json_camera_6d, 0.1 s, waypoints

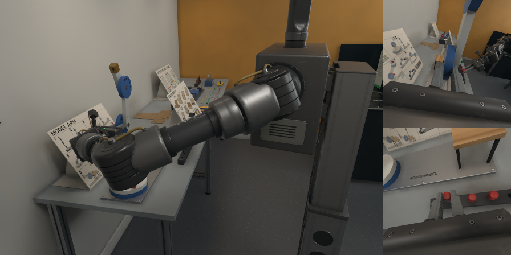R -39 84 1365, -72 63 28, 11 -30 95, 17. L -288 -2 1035, 21 -27 94, 98 6 -20, 16. Base. Camera 679, -2 -93 -38
{"right": {"position": [-0.039, 0.084, 1.365], "rotation": [-0.687, -0.711, -0.149, 0.107, -0.303, 0.947], "gripper": 0.017}, "left": {"position": [-0.288, -0.002, 1.035], "rotation": [0.004, -0.961, -0.277, 0.978, 0.061, -0.199], "gripper": 0.016}, "base": [0.000, 0.000, 0.000]}

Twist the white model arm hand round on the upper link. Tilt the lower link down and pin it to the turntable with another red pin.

{"right": {"position": [-0.063, 0.073, 1.302], "rotation": [-0.443, -0.693, 0.569, 0.537, 0.303, 0.787], "gripper": 0.000}, "left": {"position": [-0.277, -0.017, 1.088], "rotation": [0.066, -0.998, 0.015, 0.978, 0.062, -0.198], "gripper": 0.000}, "base": [0.000, 0.000, -0.001]}
